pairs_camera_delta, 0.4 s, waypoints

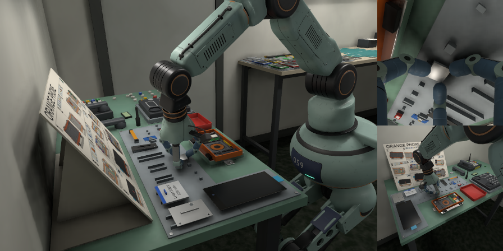R -20 93 789, 9 79 61, -91 31 -27, 27, tips 0 -21 132, 18 10 133, -19 11 133. Base. Camera 394, -4 -92 -38

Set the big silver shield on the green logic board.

grip=-18 thumb thumb_x=+0 thumb_y=+1 thumb_z=-1 index index_x=-5 index_y=-2 index_z=-2 middle middle_x=+4 middle_y=-2 middle_z=-1 | base forward=+0 left=+0 turn_left=+0.0
